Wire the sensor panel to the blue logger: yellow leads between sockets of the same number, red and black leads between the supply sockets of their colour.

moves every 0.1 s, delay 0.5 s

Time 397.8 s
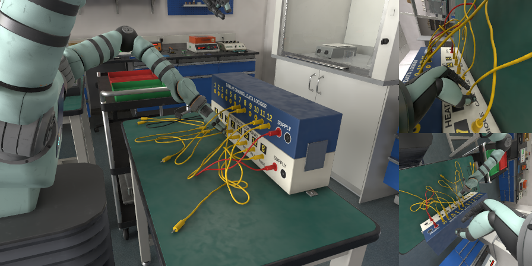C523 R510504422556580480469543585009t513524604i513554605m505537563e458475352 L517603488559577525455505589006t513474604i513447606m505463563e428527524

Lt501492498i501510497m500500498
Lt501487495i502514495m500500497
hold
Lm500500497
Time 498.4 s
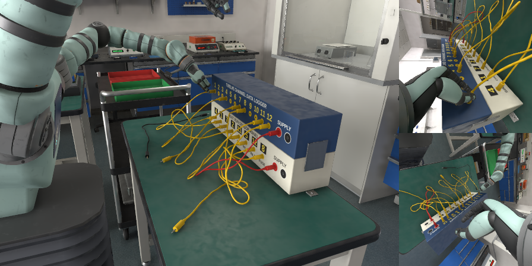C523 R510504421556580480469543585009t513524604i513554605m505537563e458475353 L504576528555580524454505589000t514472605i514458605m506462553e401525535

L498501501
L497500500
hold
L498499500
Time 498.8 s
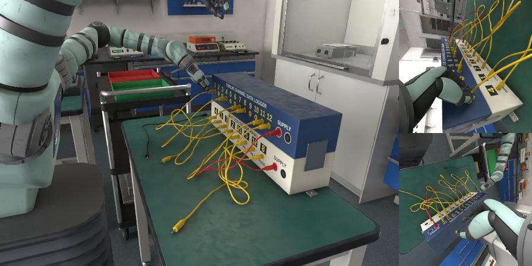C523 R510504421556580480469543585009t513524604i513554605m505537563e458475353 L504576528555580524454505589000t514472605i514458605m506462553e402525535

hold
hold
hold
Lt501492497i501507497m500500502
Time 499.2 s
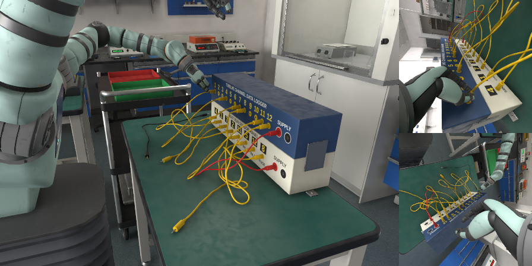C523 R511504422556580480469543585009t513524604i513554605m505537563e458475352 L503576528555580524454505589000t512471605i514457605m506462553e400524536

Lt501499499i500497500m500500505
Lt501505500i499491500m500502507
Lt501506500i499490500m500501505
Li499491499
Lt500502500i499496500m500500502
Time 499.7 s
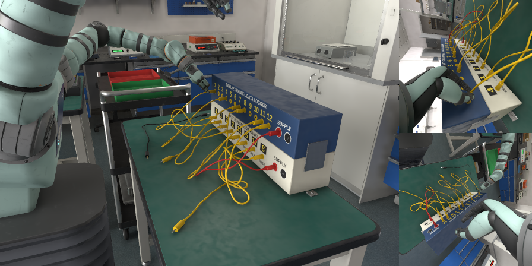C523 R510504422556580480469543585009t513524604i513554605m505537563e458475352 L503576528555580524454505589000t512470605i514456605m506462553e399524536

Li500499500
Lm500500502
Li500501500
hold
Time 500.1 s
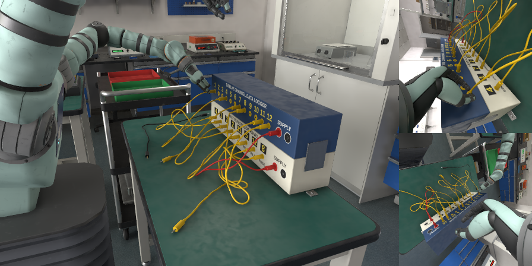C523 R510504422556580480469543585009t513524604i513554605m505537563e458475352 L503577529555580524454505589006t513474605i513448605m506464560e399524536

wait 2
L498495498
L496490496
L493484495500502500500
L490480493500504501500
L490478490500507501500
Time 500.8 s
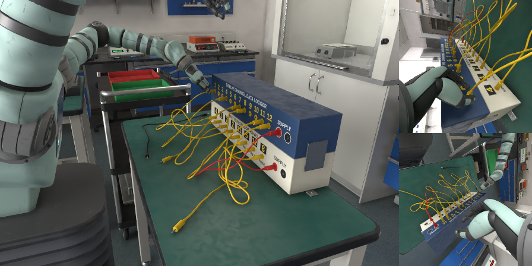C523 R510504422556580480469543585009t513524604i513554605m505537563e458475352 L503577529555580524454505589008t513476605i513446605m506464562e399524536

L492479489500511501500
L493484487500515502500
L493488484500517503500
L492492482499518503500
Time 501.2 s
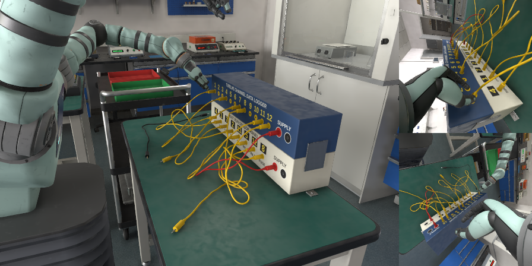C523 R510504422556580480469543585009t513524604i513554605m505537563e458475352 L501572527556580523456505589008t513476605i513446605m506464562e397523536

L491495481499518503500
L491497479500518503500
L491498478501518503500
L491498478501518502500e513496496
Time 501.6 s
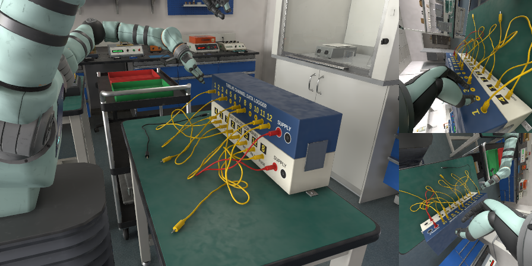C523 R510504422556580480469543585009t513524604i513554605m505537563e458475352 L497565522557581513473504596008t513476605i513446605m506464562e396521535

L491498478500519502500
L491498479500519503500
L491499478501518503500
L491499478502518503500
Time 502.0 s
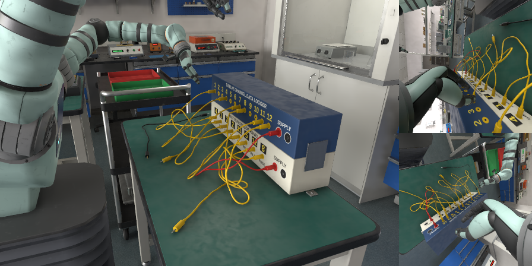C523 R510504422556580480469543585009t513524604i513554605m505537563e458475352 L493563513555584497500503600008t513476605i513446605m506464562e399521535

L491498478502518502500
L492498478501518502500
L492498478501518502500
L491498478502518502500
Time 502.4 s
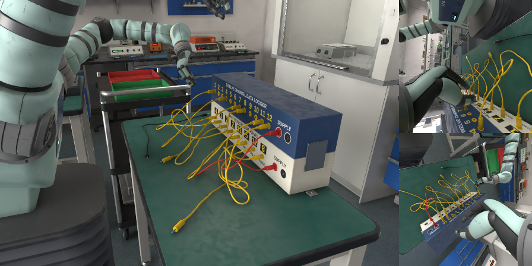C523 R510504422556580480469543585009t513524604i513554605m505537563e458475352 L489563504549586483528503596008t513476605i513446605m506464562e404520533

L491499477502518502500
L491499477502519502500
L491498478502519502500
L492498478503518502500
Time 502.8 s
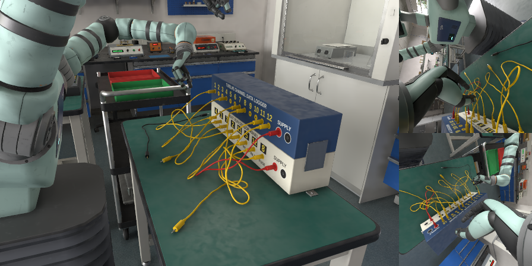C523 R510504422556580480469543585009t513524604i513554605m505537563e458475352 L485563495540588473554502584008t513476605i513446605m506464562e410519531

L492500478503518501500e518493487
L492502480502518501500
L492503481502518501500
L493507483503518501500
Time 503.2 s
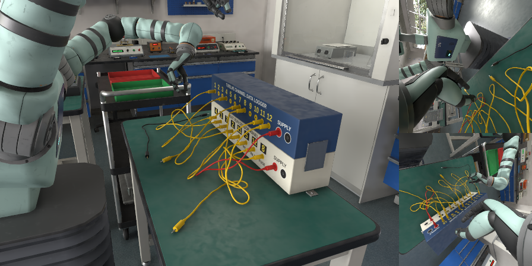C523 R510504422556580480469543585009t513524604i513554605m505537563e458475352 L481563485529589466575501566008t513476605i513446605m506464562e417518528

L495511486503518500500
L496515488502518500500
L496518490502518500500
L496520492503518500500
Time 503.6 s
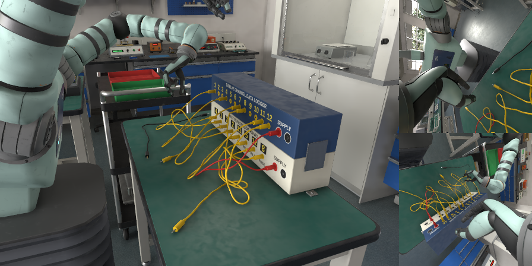C523 R510504422556580480469543585009t513524604i513554605m505537563e458475352 L477564476517591463591501543008t513476605i513446605m506464562e424515523

L497520492503518500500
L497520492503518499500
L497521492503518499500
L497520492502518499500
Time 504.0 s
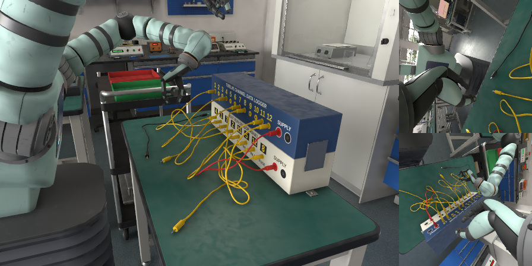C523 R510504422556580480469543585009t513524604i513554605m505537563e458475352 L475571470506593463599500516008t513476605i513446605m506464562e431516518

L496520492502518498500
L496520492503518498500
L496520492503518498500
L497520491502518498500
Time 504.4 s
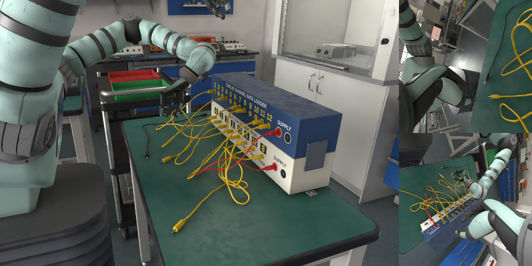C523 R510504422556580480469543585009t513524604i513554605m505537563e458475352 L474580467496594467599500488008t513476605i513446605m506464562e438518512

L496520492502518498500
L496519493502517498500
L497516493501515498500
L498511495501511499500
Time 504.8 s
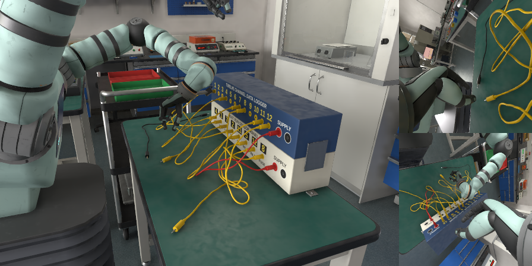C523 R510504422556580480469543585009t513524604i513554605m505537563e458475352 L472590464489596472592499460008t513476605i513446605m506464562e444520506

L498507497501506499500
L498503499500503499500
hold
hold
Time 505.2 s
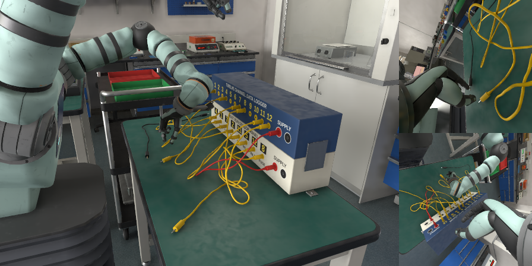C523 R510504421556580480469543585009t513524604i513554605m505537563e458475352 L471600461485597479578498437008t513476605i513446605m506464562e449522499

hold
hold
hold
hold
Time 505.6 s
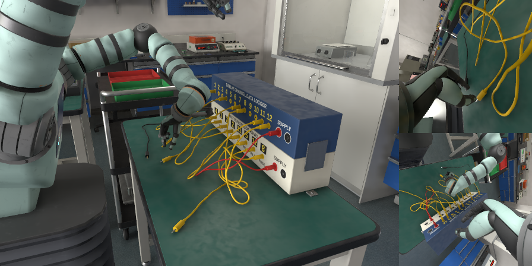C523 R510504421556580480469543585009t513524604i513554605m505537563e458475352 L471603460484597481572498431008t513476605i513446605m506464562e451524497

hold
L499503501
L499508500
L499514499
L500518499
L500517500
L499513500
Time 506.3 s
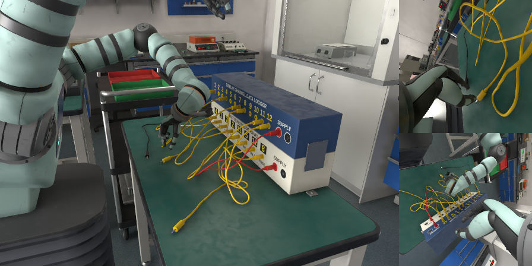C523 R510504421556580480469543585009t513524604i513554605m505537563e458475352 L471603460484597480572498431008t513476605i513446605m506464562e451524497

L498509500
L499504500
L499501500
hold
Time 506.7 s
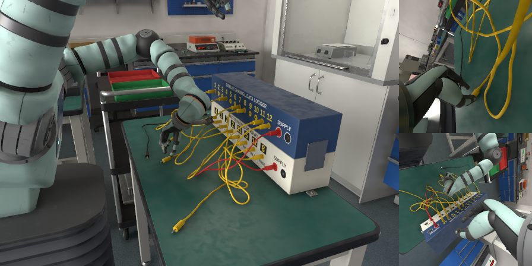C523 R510504421556580480469543585009t513524604i513554605m505537563e458475352 L471610460484597480572498431008t513476605i513446605m506464562e453528496

hold
Lt500497500i500502500
Lt500495500i501504500
Lt500495500
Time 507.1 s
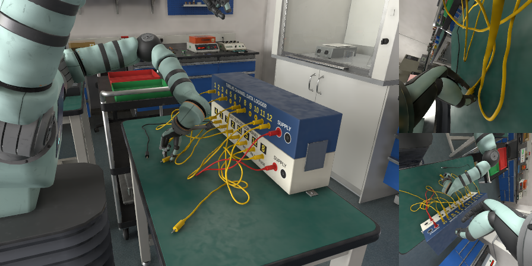C523 R510504421556580480469543585009t513524604i513554605m505537563e458475352 L471613460484597481572498431008t513476605i513446605m506464562e453531496

Lt500495500i501505500
Lt500495500i501505500
L500501499t500499500i500503500
Lt500494498i501507498
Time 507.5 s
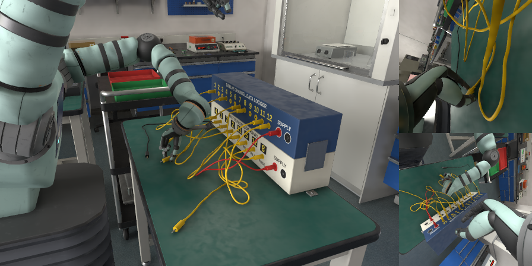C523 R510504421556580480469543585009t513524604i513554605m505537563e458475352 L471613460484597481572498431007t513474605i513446605m506464562e453531496

L499502499500501499500t501488495i502514495m500500498
Lt502484494i503518493m500500497
L500501499i503517493
Li503517493m500500497
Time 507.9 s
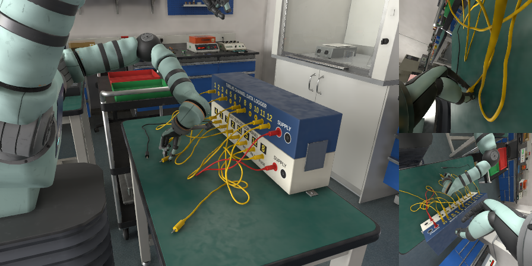C523 R510504421556580480469543585009t513524604i513554605m505537563e458475352 L471613460484597481572498431002t513470605i513447606m506464562e453531496

hold
Li503517494m500500497
Lt502485494
L499497500
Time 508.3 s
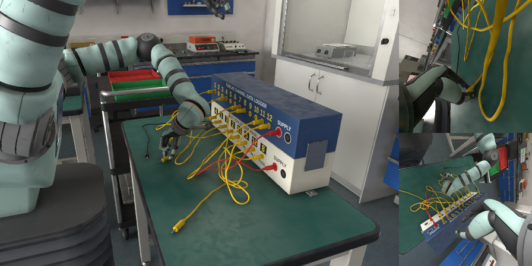C523 R510504421556580480469543585009t513524604i513554605m505537563e458475352 L471613460484597481571498430000t513468604i513448606m506463560e453531496

L499492500m500500497
L499484500500499500500t501487495i502514495
L499477500t500491497i501509497
L500472504500497500500t500493498i501508498m500499499
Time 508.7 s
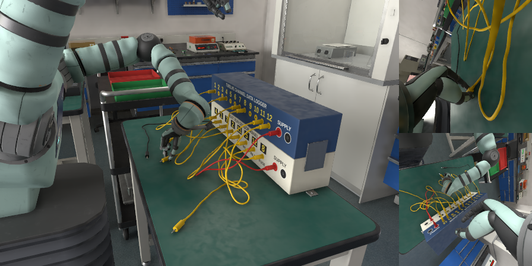C523 R510504421556580480469543585009t513524604i513554605m505537563e458475352 L471613460484597481571498430000t513469604i513449605m506463557e453531496

L501470508501493501500
L502471511501489501500
L503474513500486501500t501491497
L503479513500484501500t501492497
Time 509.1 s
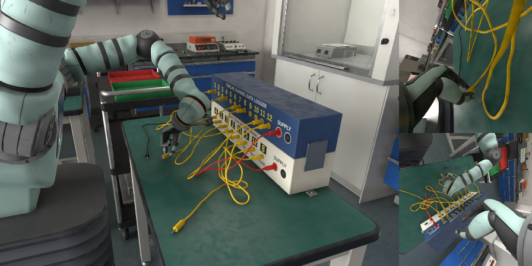C523 R511504421556580480469543585009t513524604i513554605m505537563e458475352 L471609460485597481572498431000t513469604i513449605m506463554e453529496

L503483511501483501500
L504485509501482501500t501492498
L504485509500482500500
L503486509500482500500
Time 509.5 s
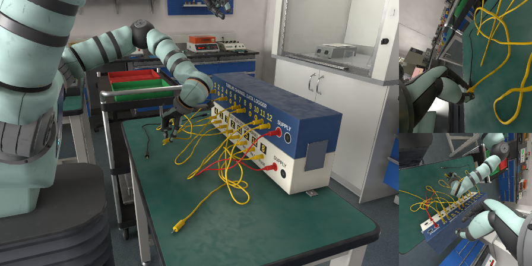C523 R510504421556580480469543585009t513524604i513554605m505537563e458475352 L472597464487597480580499440001t512470605i513449606m506462553e449521499

L503486509500482500500
L504487509500483501500
L504487510500483501500e494497505
L504488509501482500500e493497506
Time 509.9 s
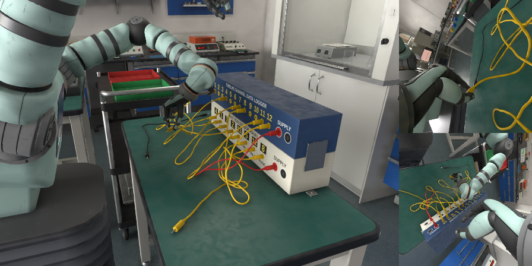C523 R510504421556580480469543585009t513524604i513554605m505537563e458475352 L474589469491597477593500464001t512470604i513449606m506462553e445519504

L504489509501482500500e493502509
L503490510500482500500e493504510
L504490510500482500500
L504490510500483500500
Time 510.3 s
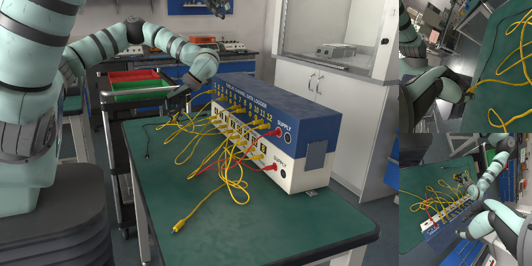C523 R510504422556580480469543585009t513524604i513554605m505537563e458475352 L477584473497597475600501490001t512470605i513449606m506462553e441519509

L504490509500483500500
L504490509500482501500
L504490510500482500500
L504491510500482500500
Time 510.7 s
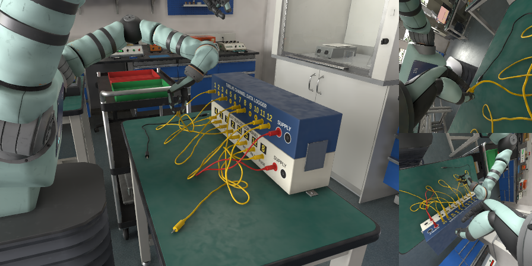C523 R510504422556580480469543585009t513524604i513554605m505537563e458474352 L479580477504597476598501518001t512470605i513449606m506462553e437518514

L503492510500483500500
L504492511500483500500
L504493512499482500500
L504494512499482500500
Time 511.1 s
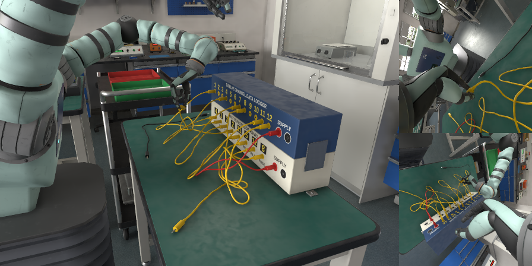C523 R510504422556580480469543585009t513524604i513554605m505537563e458475352 L482576482509597478590501544001t512470605i513449606m506462553e433518518

L504494512500482500500
L504494512500482500500
L504494512500483500500
L504494513500483500500
